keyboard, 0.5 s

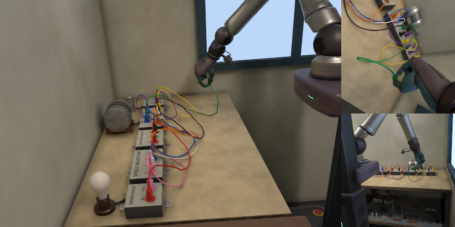R 128 450 1338, 16 90 40, -96 23 -14, 1, tips 15 35 124, 17 57 125, 6 45 62, -10 43 56, -22 42 51. Base. Camera 580, -3 40 92, 100 8 0

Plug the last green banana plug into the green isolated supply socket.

> a55 r30 s69 k10 l9 x1
